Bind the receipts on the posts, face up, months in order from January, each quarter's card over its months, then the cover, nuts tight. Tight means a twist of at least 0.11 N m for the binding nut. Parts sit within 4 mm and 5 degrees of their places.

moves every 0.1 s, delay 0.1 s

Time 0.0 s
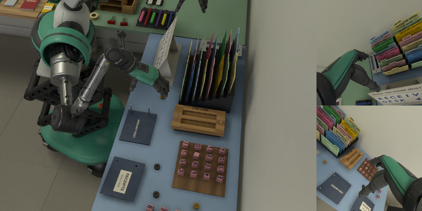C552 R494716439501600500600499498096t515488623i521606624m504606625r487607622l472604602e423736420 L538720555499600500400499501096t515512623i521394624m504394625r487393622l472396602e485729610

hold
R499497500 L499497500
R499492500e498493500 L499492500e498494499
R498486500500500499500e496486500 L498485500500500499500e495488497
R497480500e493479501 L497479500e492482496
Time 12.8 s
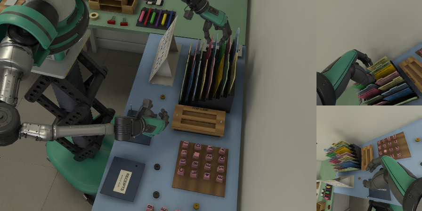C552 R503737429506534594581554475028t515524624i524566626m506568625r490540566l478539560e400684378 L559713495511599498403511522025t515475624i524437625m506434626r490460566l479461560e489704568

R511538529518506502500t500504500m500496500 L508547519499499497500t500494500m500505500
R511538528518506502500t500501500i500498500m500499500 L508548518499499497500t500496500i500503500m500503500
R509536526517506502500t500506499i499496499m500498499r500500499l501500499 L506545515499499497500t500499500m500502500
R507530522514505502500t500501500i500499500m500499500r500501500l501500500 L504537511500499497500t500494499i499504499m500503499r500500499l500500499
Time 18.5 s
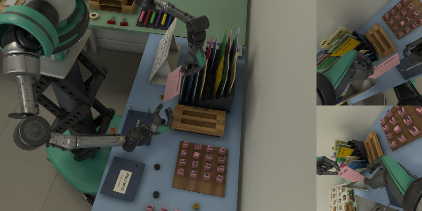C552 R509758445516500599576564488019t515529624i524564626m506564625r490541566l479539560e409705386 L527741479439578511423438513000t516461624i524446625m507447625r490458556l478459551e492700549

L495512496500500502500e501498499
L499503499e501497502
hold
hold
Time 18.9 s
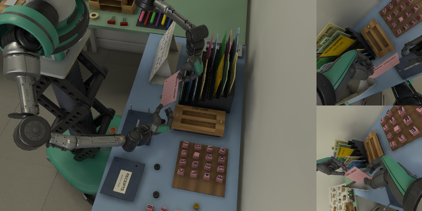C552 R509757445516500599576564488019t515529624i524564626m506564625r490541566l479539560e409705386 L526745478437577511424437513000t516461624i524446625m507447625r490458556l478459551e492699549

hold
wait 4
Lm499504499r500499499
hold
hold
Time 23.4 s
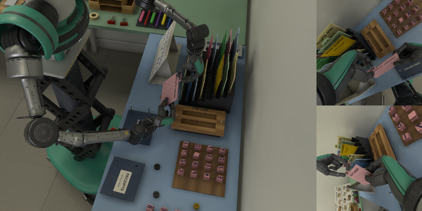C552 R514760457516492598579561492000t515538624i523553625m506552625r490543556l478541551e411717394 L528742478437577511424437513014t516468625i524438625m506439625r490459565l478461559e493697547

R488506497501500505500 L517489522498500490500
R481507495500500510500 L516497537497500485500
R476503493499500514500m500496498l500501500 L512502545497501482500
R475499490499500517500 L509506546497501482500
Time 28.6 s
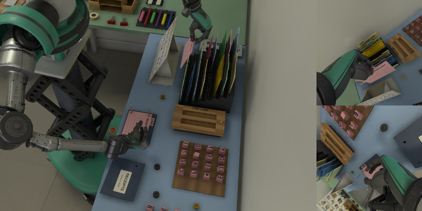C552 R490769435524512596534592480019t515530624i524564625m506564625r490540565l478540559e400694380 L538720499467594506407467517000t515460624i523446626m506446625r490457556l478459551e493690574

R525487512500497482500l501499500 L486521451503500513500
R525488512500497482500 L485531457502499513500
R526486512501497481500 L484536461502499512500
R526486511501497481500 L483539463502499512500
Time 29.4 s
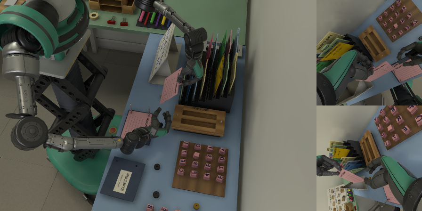C552 R509759443517501598574566486019t515530624i524564625m506564625r490540566l479539559e407707386 L524744468438578511424437513000t515460624i523446626m506446625r490457556l478459551e491696540

R504497502 L497505495500500501500
R500499501500500499500 L499501500
hold
hold
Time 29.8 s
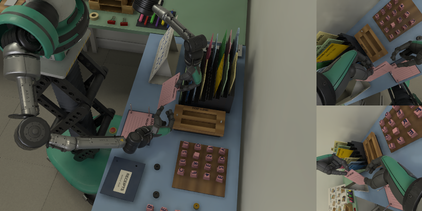C552 R510758444517501599576564487019t515530624i524564625m506564625r490540566l479539559e408708387 L523746467437577511424436513000t515460624i523446626m506446625r490457556l478459551e491697538

hold
R501497508498501502500
R501495518497501504500
R502496524
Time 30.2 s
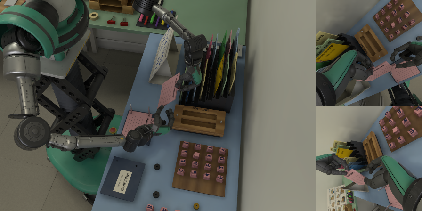C552 R511758447518503598574565485019t515530624i524564625m506564625r490540566l479539559e409706386 L523746467437577511424436513000t515460624i523446626m506446625r490457556l478459551e491697538

R503499523499500501500t500502500i500497500m500498500
R503500519t500504500i500495500m500496500
R502500515t500504500i500495500m500496500 Lt501489496
R501500508t500504500i500494500m500495500
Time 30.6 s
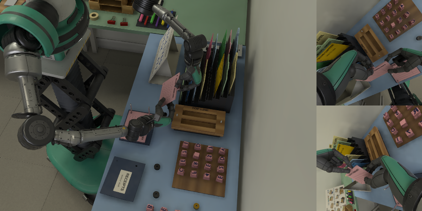C552 R512758455518504598574566484012t515533624i524560626m506560625r490540566l479539559e412707387 L523746467437577511424436513000t515460624i523446626m506446625r490457556l478459551e491697538

Rt500504500i500494500m500495500
Rt500504500i500494500m500495500
Rt500504500i500494499m500495500
Rt500504500i500497499m500495500
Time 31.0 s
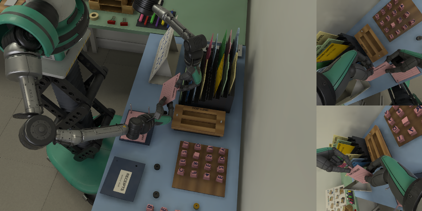C552 R512758456518504598574566484002t515537624i524553626m507554625r490540566l479539559e412707387 L523746467437577511424436513000t514461624i523447625m506446625r490457556l478459551e491697538

Rt500503499i499497499m500499499
Rt501508497i498496498m499498498r500501498l500501498
Rt502513495i498493498m499496497r500500497l501500497
Rr500500497l501500497 Lt501491497i499504498m500504498
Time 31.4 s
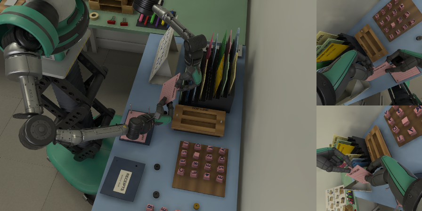C552 R512758456518504598574566484000t515538624i524553626m506553625r490540564l479539558e412707387 L523746467437577511424436513000t514461624i523447625m506446625r490457556l478459551e491697538

Rt501512496m500495498r500500497l501500497 Lt500497499i500501499m500501499
Ri498492497r500500497 Lt500501500i500499500m500499500
Rr500500497l500500498 Lt500501500i500499500m500499500
Rr500500497l500500498 Lt500502500i500498500m500498500
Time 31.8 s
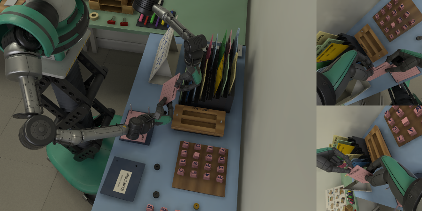C552 R512758456518504598574566484000t515538624i524552626m506553625r490540560l479539555e412707387 L523746467437577511424436513002t514463624i523445625m506444625r490457556l478459551e491697538

Lt500502500i500497500m500497500
Ri498493497r500501498l500501498 Lt500505500i500493500m500494500r500501501l500501501
Lt501505500r501503503l500501504
Lt501503500r500502506l500501503
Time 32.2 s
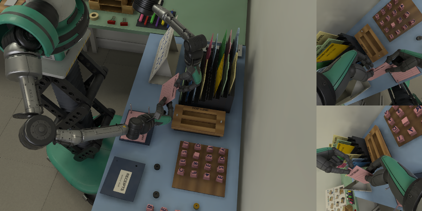C552 R512758456518504598574566484000t515538624i523552626m506553625r490541558l479540552e412707387 L523746467437577511424436513013t514467624i523440625m506439625r490459558l478459553e491697538

Rr499501499l500501499 Ll501501506
L501498500r500500503l501501504
L508490499r500500502l501501504
R498500500500500501500r500501499l500501499 L517481500500500499500r500500502
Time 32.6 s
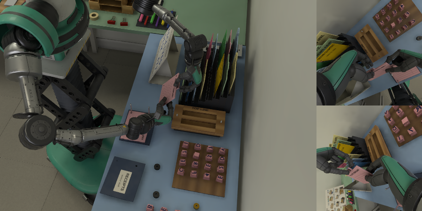C552 R512758456518504598574566484000t515538624i523552626m506553625r490541557l478541551e412707387 L525744467437577511424436513015t515468624i523438625m506438625r490460563l479461558e491695537

R491505498500500504500 L527479511499500494500r500500502
R483509495501501508500 L534482526498500488500r500500502e509490527
R476508491501501513500 L537486537497500483500r500500502
R474503488501502517500 L536489540496501482500
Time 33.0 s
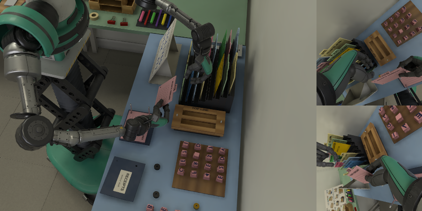C552 R506761454518505598566574484000t515538624i523552626m506553625r490542556l478542551e409703385 L538737475449586509416448514015t515468624i523438625m506438625r490460565l479461559e494691545

R473500486501502519500 L536491541496501482500
R474498485501502519500 L536491540496501482500t500498500i500502500m500502500
R475497484502501519500 L536491540497500481500t500496499i500501500m500501500
R475497485502501520500 L535492540497500481500t500499500i500501500m500501500
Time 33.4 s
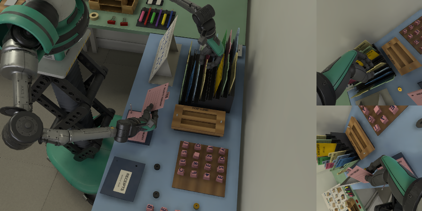C552 R495760448520508598543589483000t515538624i523552626m506553625r490542556l478542551e405693380 L554734491473596505405473518012t515467624i523439625m506439625r490460566l479461560e495692563

R474498485502501520500 L535492541496501482500t500497499i500501499m500501499e494499540
R475500485501502519500 L535493541496501482500t500501500i501500500m500499500
R475505485501502519500 L536493541497501482500t500497499i500501500m500501500r500500499
R475511486501501519500 L534497539497500482500t501493498i499503499m500503499r500500497l500500498
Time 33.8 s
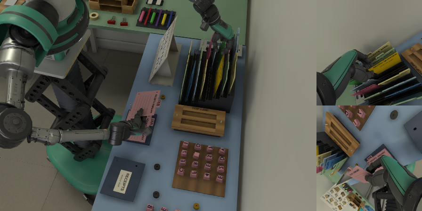C552 R485761442521512597517597485000t515538624i523552626m506553625r490542556l478542551e400688378 L570731508499600500402499520010t515465624i524440625m506439625r490460566l479461559e492692578

R478516487502501517500 L529502533497500485500t501489497i499506498m500505498l501500497
R482517490501501513500 L522507525497500488500t501492498i499504499r500500497
R489511495501500507500 L513507514499500493500t499508503i501497502m500497502r500500502l500500502
R496505498500500503500 L506503506500500497500t499510503r500500502l500500502
